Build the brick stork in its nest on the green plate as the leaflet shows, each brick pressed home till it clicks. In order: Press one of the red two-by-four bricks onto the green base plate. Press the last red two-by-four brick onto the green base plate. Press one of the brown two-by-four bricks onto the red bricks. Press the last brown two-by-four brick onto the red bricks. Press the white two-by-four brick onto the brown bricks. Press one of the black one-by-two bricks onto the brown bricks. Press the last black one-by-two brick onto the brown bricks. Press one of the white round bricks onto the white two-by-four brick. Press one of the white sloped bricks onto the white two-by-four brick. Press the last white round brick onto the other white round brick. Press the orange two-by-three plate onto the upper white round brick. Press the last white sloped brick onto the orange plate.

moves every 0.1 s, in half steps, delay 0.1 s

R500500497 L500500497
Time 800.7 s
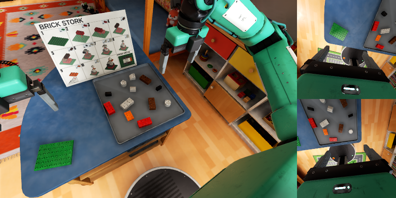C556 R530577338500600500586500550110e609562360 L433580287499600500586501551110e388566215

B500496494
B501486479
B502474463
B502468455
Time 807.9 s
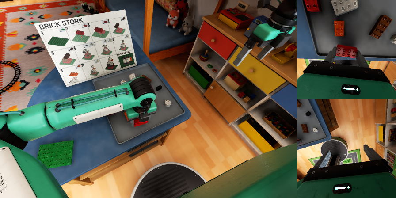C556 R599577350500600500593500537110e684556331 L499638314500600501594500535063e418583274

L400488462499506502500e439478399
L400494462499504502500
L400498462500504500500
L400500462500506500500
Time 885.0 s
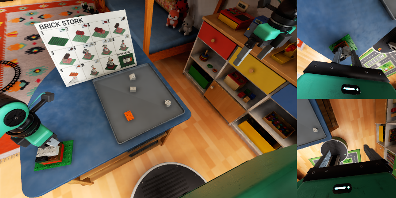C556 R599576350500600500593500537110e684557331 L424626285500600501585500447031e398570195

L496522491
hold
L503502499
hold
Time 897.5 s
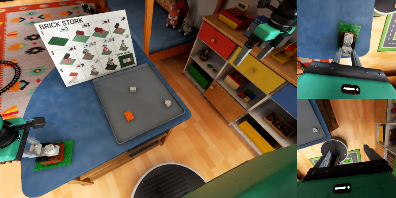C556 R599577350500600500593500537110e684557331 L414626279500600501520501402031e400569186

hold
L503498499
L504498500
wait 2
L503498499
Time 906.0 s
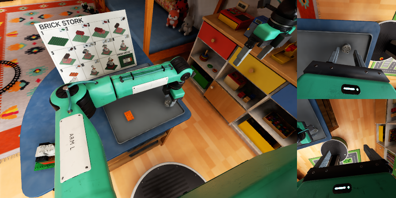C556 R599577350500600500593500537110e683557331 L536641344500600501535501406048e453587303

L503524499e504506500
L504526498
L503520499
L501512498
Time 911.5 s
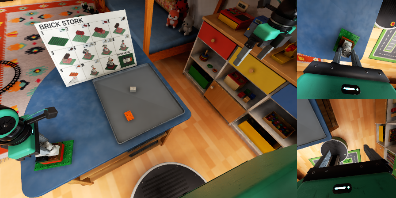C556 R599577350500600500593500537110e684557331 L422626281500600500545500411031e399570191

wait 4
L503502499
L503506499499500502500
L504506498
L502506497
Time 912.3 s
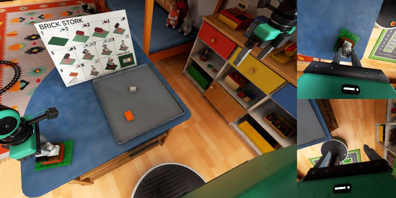C556 R599577350500600500593500537110e684557331 L422626281500600500545500411031e399570191

L501506498
L501508498
L503508499
L503514499
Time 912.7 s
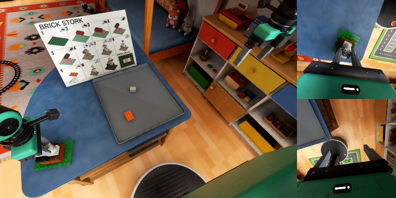C556 R599576350500600500593500537110e684557331 L422628281499600500545500411031e399570191

L503518499
L503516499
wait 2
L503508499
L501502498
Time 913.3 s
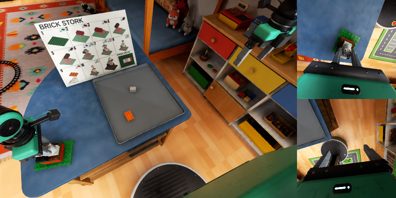C556 R599577350500600500593500537110e684557331 L422628281499600500545500411031e399570191

hold
L503500499
hold
hold
L503500499500500500514
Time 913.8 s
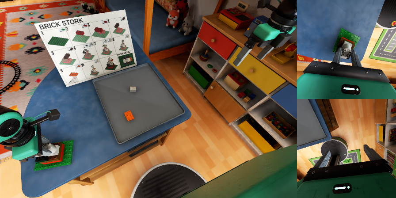C556 R599576350500600500593500537110e684557331 L422628281499600500545500411031e399570191

L503500499500500500513
hold
hold
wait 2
L503486499500500500520
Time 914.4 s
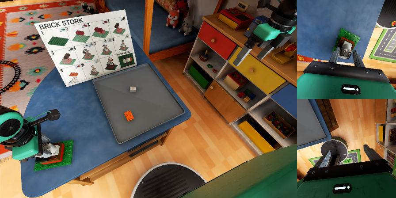C556 R599576350500600500593500537110e684557331 L422629281499600500545500411044e399570191

L506472501
L519456511500498500500
L539448525
L564466540e485498572
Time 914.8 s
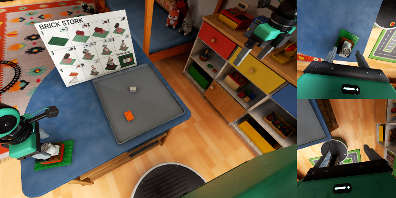C556 R599576350500600500593500537110e684557331 L423623282500600500545500411064e399570192

L584492554
L590510560
L591520558
L588526556503498499500
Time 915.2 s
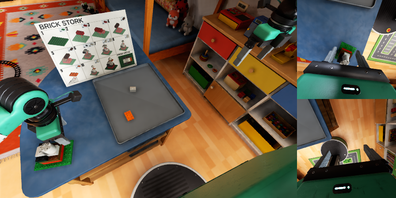C556 R599577350500600500593500537110e684557331 L437619291499600500546500411064e397571211

L588528556
L589530557e516518607
L589530557
L588528556
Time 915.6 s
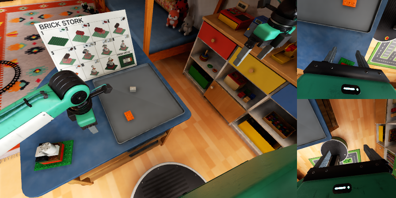C556 R598577350500600500593500537110e684557331 L458626305499600500546501411064e399575235

L588528556
L584530554501498498500
L579532551
L566532541
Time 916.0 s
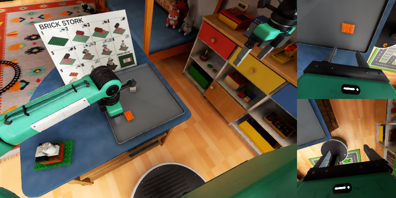C556 R599577350500600500593500537110e683557331 L476633318500600500547500412064e407580257

L550530529
L528526516
L510520506
L503512499
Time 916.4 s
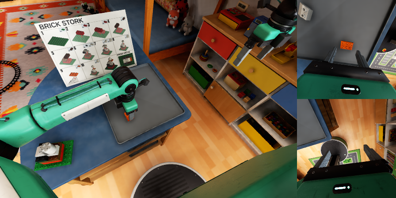C556 R599577350500600500593500537110e683557331 L487640325500600500547500412064e414585268

hold
hold
hold
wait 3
L504508498500498500500
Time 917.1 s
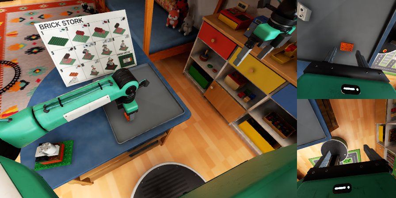C556 R599577350500600500593500537110e683557331 L487641325500600501547501412064e414586268

L505520499e503506502
L504530500499498502500
L503532499
L503526499
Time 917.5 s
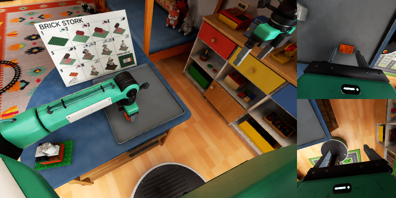C556 R599577350500600500593500537110e684557331 L487646325500600500548500413064e415587269

L503514499
L503506499
hold
hold
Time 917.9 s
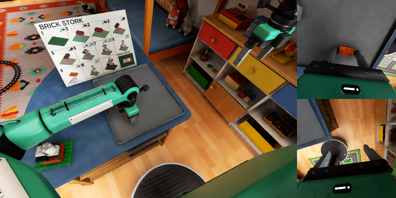C556 R599577350500600500593500537110e684557331 L487649325500600500548500413064e415589268

hold
L501498498500500500472
hold
hold
hold
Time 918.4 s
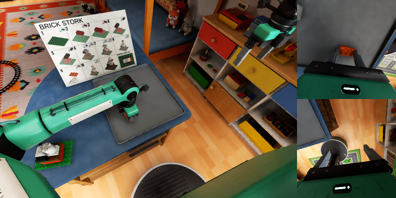C556 R599577350500600500593500537110e683557331 L487649325500600500548500413047e415589268

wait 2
L503488499
L502472497
L490454489502494501500
L474444480500486500500
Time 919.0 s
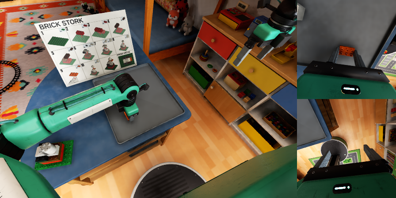C556 R599577350500600500593500537110e683557331 L487646325500600500548500413047e415588268

L459444471500476500500
L450452463500468500500
L444462458498464499500
L440468456498462499500e464478428
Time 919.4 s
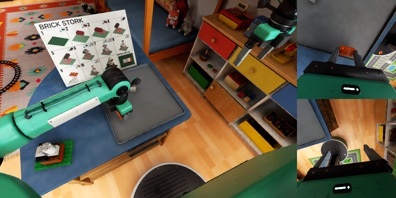C556 R599577350500600500593500537110e683557331 L479635319500600501563501422047e408582259

L438470456499462502500
L439474455499464502500
L439476455500464500500
L439476455500464500500
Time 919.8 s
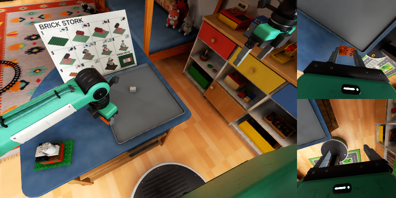C556 R599577350500600500593500537110e684557331 L465629310500600501582501443047e401578243

L437476454498464499500
L436476455498462499500
L438476456500464500500
L437476454499464502500
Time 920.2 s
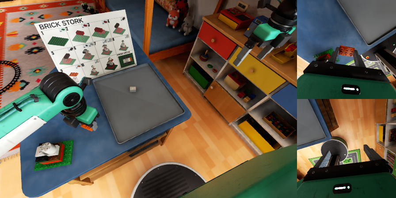C556 R599577350500600500593500537110e684557331 L451624300501600500595500468047e397575224

L437476454499464502500
L437478454500462500500
L437482454500462500500
L437488454499464502500
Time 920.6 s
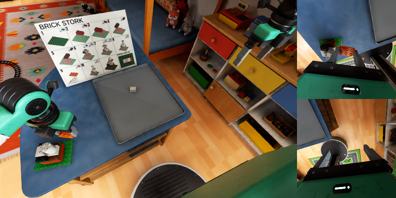C556 R599577350500600500593500537110e684557331 L438619291500600500600500491047e397572206

L446502461499470502500
L460516469500478500500
L478520482500488500500
L494518494
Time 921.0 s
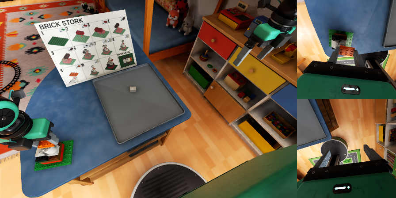C556 R599577350500600500593500537110e684557331 L425619282500600500598500518047e399570192

L501510498
L503504499
hold
L503498499
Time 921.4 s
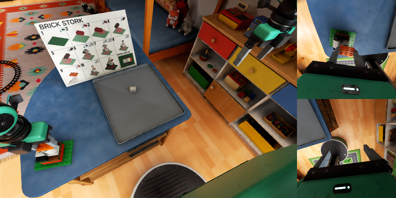C556 R599577350500600500593500537110e684557331 L424622281500600500598500519047e399570191

hold
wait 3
L503502499497500501500
L504506500495498501500
L504506500
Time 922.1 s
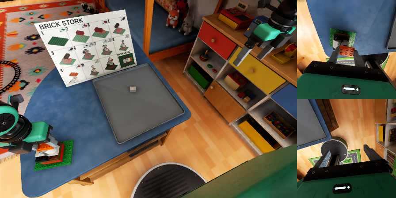C556 R599576350500600500593500537110e684557331 L424622281500600499598500519047e399570192

L503504499
L502506497
L502508497
L503510499
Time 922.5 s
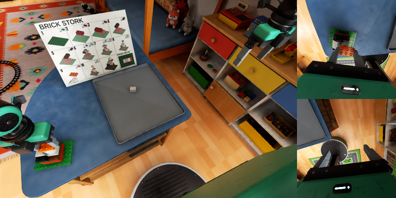C556 R599577350500600500593500537110e684557331 L424624281500600498598501520047e399571193

L503512499
L503516499
L503516499
L503516499
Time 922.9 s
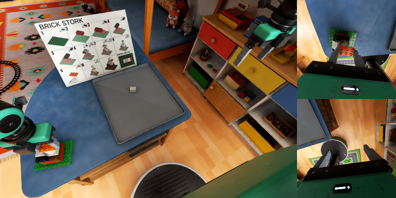C556 R599577350500600500593500537110e684557331 L424625281499600498598501520047e399571193

L503514499
L503508499
L503500499
L503498499
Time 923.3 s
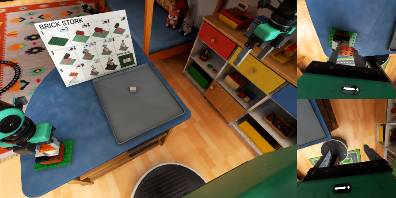C556 R599577350500600500593500537110e683557331 L424625281499600498598501520047e399571193

hold
hold
hold
L503498499500502500514
L503498499500502500513
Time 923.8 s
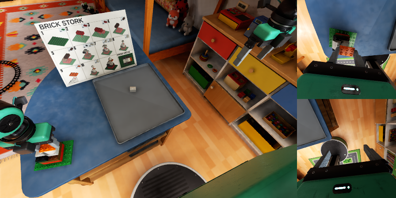C556 R599576350500600500593500537110e684557331 L424625281499600498598501520047e399571193

hold
hold
hold
L503500499
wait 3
L503484499
L505470503
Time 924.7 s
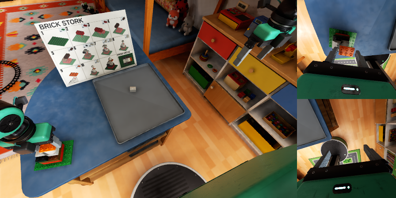C556 R599577350500600500593500537110e684557331 L424625281499600498598501519060e399571193

L520460521e490492536
L537458543
L554474566500502500500
L564496580
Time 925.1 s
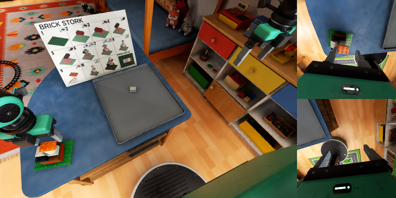C556 R599576350500600500593500537110e684557331 L428617286499600498598501519060e398570200

L569512585500504500500
L569518585503504499500
L569522585503504499500
L570522583
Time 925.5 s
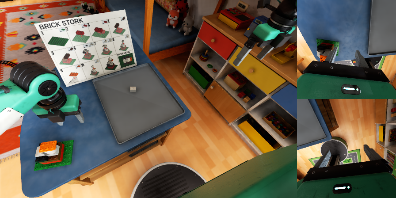C556 R599577351500600500593500537110e684557331 L441619304500600498599501517060e397573224

L568522582502504501500e527512609
L570522583503504499500
L567522584503504499500
L567522584503504499500
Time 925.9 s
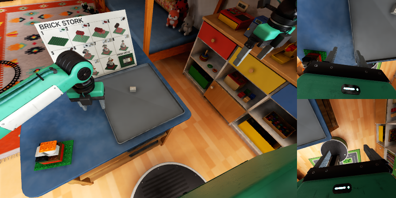C556 R599577350500600500593500537110e684557331 L456624323500600499599500514060e403576248

L569522585502504501500
L568522582502504501500
L568524582503504499500e559512586
L565524582503504499500
